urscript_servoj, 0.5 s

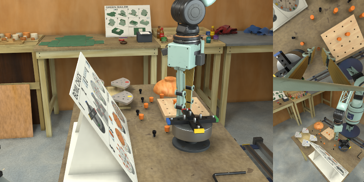R joints -16 43 93 0 45 55, 834 226 62, -1 0 -100, -64 -77 0, 32. Torso joints 30. Base. Camera 1117 1251 507, -11 -94 -34, -99 11 -1
servoj([-0.2726, 0.7482, 1.6167, 0.0056, 0.7813, 0.9680])
rq_move(209)
set_torso([0.030])
set_base([0.000, 0.000, 0.0000])

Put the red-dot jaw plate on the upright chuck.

servoj([-0.2747, 0.7539, 1.6239, -0.0017, 0.7655, 0.9810])
set_base([0.000, 0.000, 0.0001])
